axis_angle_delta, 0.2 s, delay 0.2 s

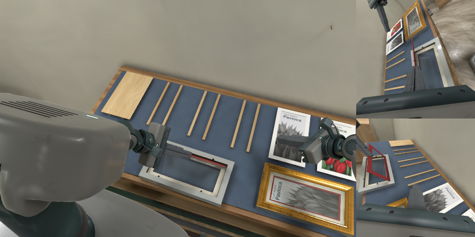R 652 -287 154, 38 67 -64, 87 -49 0, 0. L 511 -5 125, 42 -58 -69, -84 2 -53, 1. Base. Camera -16 -173 1004, 59 22 -78, 34 -94 -1

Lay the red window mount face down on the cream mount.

right position: 0.0 0.0 0.0
left position: -0.2 0.1 -0.2; gripper: 2.7
base: 0.0 0.0 0.0
